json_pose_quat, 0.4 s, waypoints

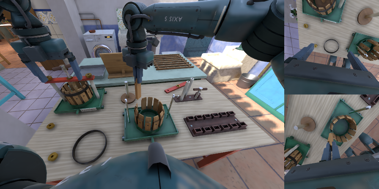R 448 69 279, -1 0 -100, -51 -86 1, 6. L 369 337 319, -2 1 -100, 26 -96 -1, 110. Base. Head 7 43. Camera 112 10 509, 73 9 -68, 12 -99 0
{"right": {"position": [0.448, 0.069, 0.279], "rotation": [0.002, 0.964, -0.265, -0.006], "gripper": 0.006}, "left": {"position": [0.369, 0.337, 0.319], "rotation": [0.006, -0.991, -0.133, 0.008], "gripper": 0.110}, "base": [0.000, 0.000, 0.000], "head": [0.123, 0.749]}

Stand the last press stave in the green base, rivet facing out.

{"right": {"position": [0.446, 0.069, 0.204], "rotation": [-0.006, 0.965, -0.261, 0.001], "gripper": 0.000}, "left": {"position": [0.368, 0.338, 0.319]}}
